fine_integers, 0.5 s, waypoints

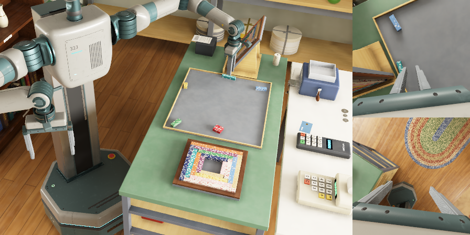R 491 -360 271, -1 0 -100, -47 -88 0, 128. L 314 755 90, 2 1 -100, 39 -92 0, 29. Base. Camera 1557 -725 1341, -57 51 -64, 64 77 4
49086,-36007,27130,30468,-7541,-83,12800,31403,75517,9014,-30736,-6202,-348,2947,0,0,0

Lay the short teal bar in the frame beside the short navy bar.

49112,-35999,27125,30471,-7539,-88,12800,26799,79263,5300,-30431,-7777,58,2947,60,45,1
